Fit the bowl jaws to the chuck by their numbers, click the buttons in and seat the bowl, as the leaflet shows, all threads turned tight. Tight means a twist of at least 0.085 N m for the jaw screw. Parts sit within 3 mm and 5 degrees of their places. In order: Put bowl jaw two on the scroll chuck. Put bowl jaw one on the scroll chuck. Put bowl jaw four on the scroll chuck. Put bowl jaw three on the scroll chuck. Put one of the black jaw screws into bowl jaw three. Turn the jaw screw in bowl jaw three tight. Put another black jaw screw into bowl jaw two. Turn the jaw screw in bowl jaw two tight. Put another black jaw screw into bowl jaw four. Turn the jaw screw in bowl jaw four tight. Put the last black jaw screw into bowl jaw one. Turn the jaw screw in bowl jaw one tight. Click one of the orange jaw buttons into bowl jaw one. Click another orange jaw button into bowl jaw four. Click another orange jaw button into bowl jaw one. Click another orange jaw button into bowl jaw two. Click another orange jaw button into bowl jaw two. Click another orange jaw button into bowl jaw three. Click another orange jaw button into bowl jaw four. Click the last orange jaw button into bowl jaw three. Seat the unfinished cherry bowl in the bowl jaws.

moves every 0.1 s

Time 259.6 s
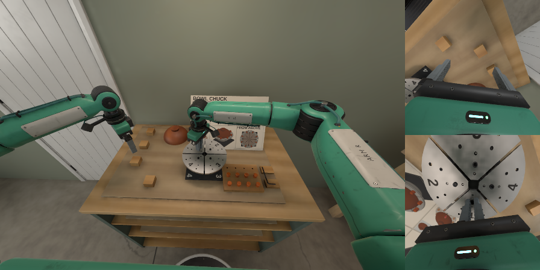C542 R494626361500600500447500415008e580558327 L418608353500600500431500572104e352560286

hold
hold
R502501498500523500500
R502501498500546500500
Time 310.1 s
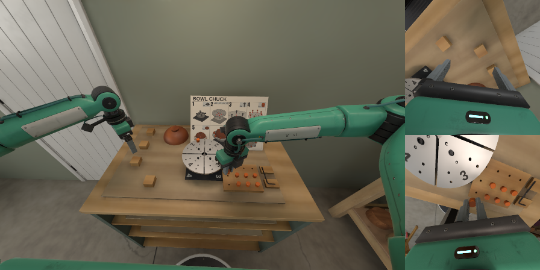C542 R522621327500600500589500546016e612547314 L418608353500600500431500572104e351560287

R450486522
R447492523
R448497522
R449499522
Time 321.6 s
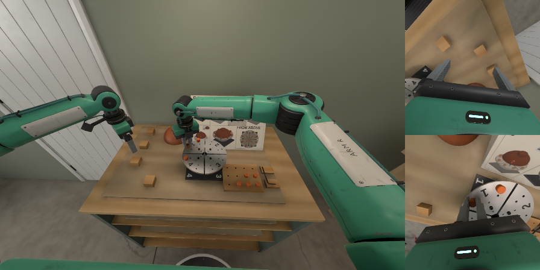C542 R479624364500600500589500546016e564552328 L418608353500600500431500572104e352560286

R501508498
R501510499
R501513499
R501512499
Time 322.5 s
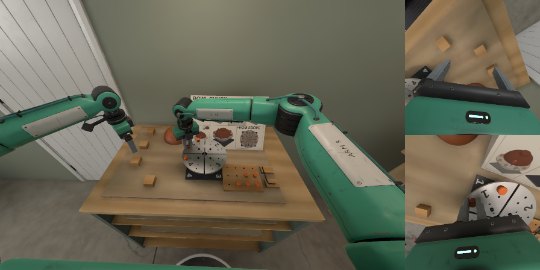C542 R479625365500600501589500546016e564553329 L418608353500600500431500572104e352560287

hold
hold
hold
R501498498500500500512
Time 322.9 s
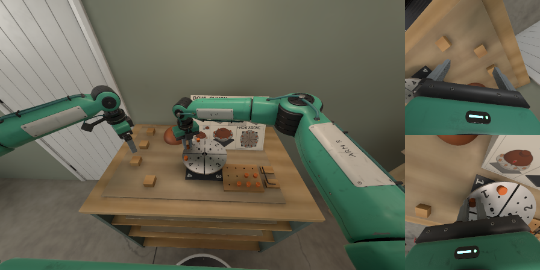C542 R479625364500600500589500546016e564553328 L418608353500600500431500572104e352560286

hold
R501498499
hold
R501497499
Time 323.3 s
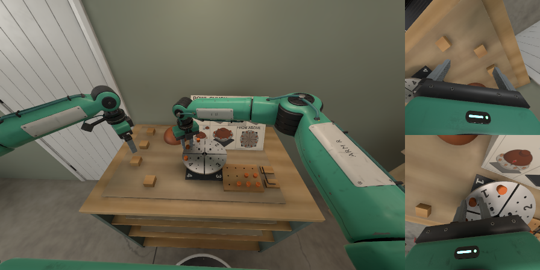C542 R479625364500600500589499546028e564553328 L418608353500600500431500572104e352560286

R501490499
R504482497
R519483487
R535490476
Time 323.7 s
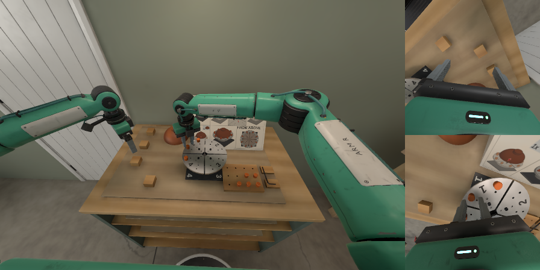C542 R483620362500600500589499546028e569550328 L418608353500600500431500572104e352560286

R546495470
R549498467
R549500466e551494486
R548500466e550493483
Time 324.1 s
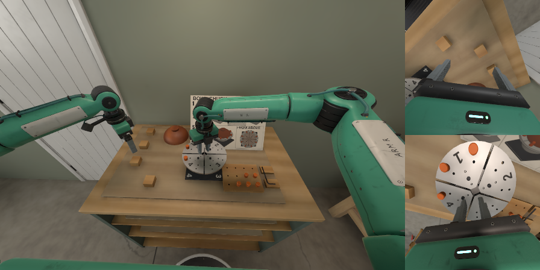C542 R502619349500600501589500546028e590546323 L418608353500600500431500573104e351560286

R549500466
R549500467
R550500467
R548501467
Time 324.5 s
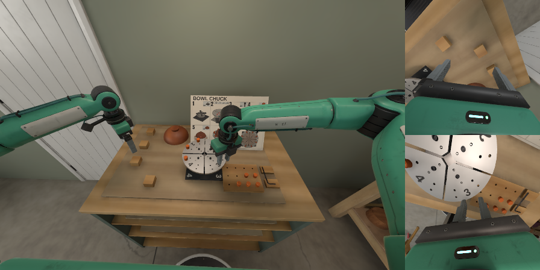C542 R523619335500600500589500546028e612545314 L418608353500600500431500572104e352560286

R544508470
R538515474e535507475
R525525483e519511486
R512531491e508515496
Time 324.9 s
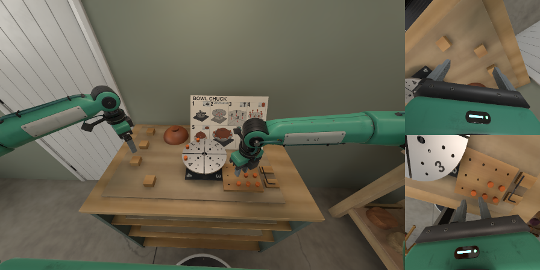C542 R538625325500600500589500546028e626548304 L418608353500600500431500572104e351560287

R504530496
R501522499
R500511499
hold
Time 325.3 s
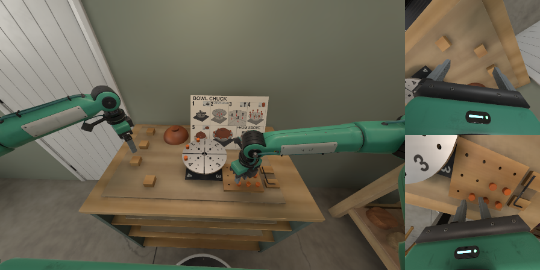C542 R539635324500600500589500546028e626553304 L418608353500600500431500572104e352560286

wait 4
R500500499
hold
R500500499
hold
hold
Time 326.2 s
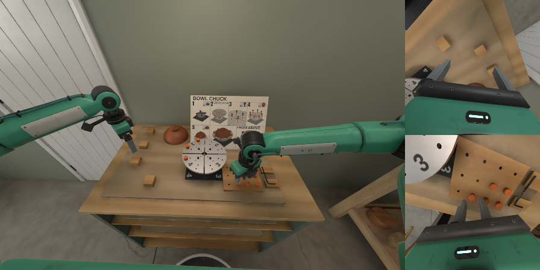C542 R539635324500600500589500546028e626553305 L418608353500600500431500572104e351560287

R500507499
R500515499
R500518499
R500515499
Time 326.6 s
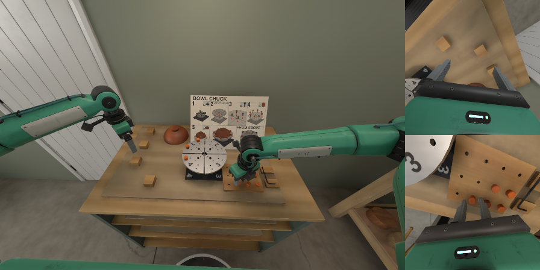C542 R539640324500600499589500546028e625556305 L418608353500600500431500572104e351560287

R500509499
R501504499
R501501499
hold
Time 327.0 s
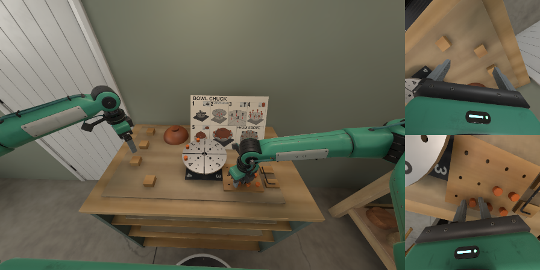C542 R539643324500600500589500546028e625558306 L418608353500600500431500572104e351560287

R500500499500500500471
hold
R501499499
hold
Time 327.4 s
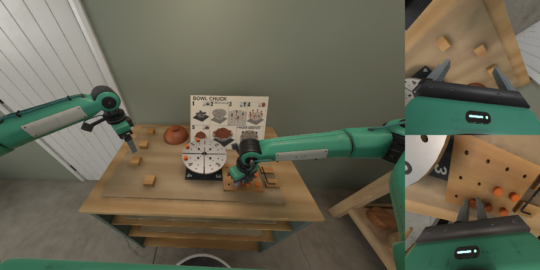C542 R538643324500600499589500546017e625558306 L418608353500600500431500572104e351560287

hold
hold
R500494499
R500486499
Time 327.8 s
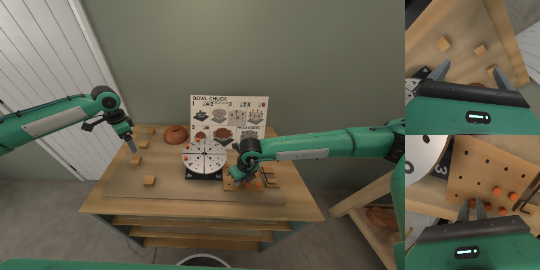C542 R539642324500600500589500546016e625558306 L418608353500600500431500572104e351560286

R500475499e502484498
R500465500
R496455507
R491451516500500500500
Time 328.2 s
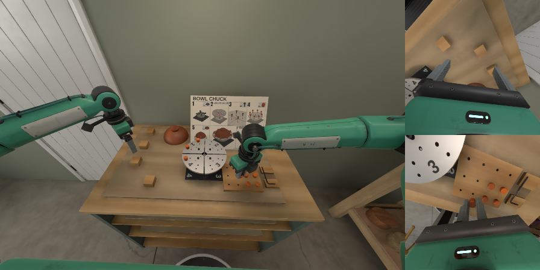C542 R537626327500600500589500546016e625550305 L418608353500600500431500572104e351560287

R482461531
R475476544e470488521
R472488551e462493525
R471494553
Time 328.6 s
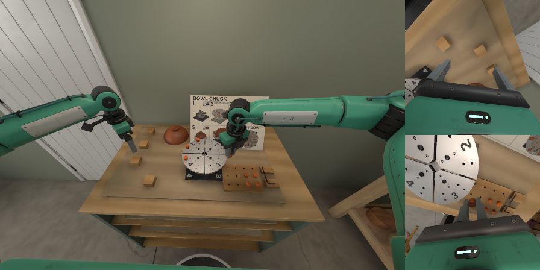C542 R527616346500600499589500546016e614544312 L418608353500600500431500572104e352560286

R471498552
R471499552
R472500551
R474502547
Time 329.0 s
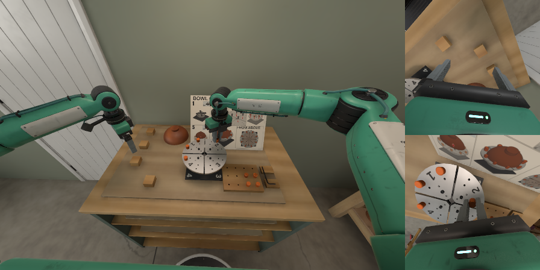C542 R514616368500600499589500546016e596546321 L418608353500600500431500572104e352560286

R482506533
R491509518
R498506507
hold
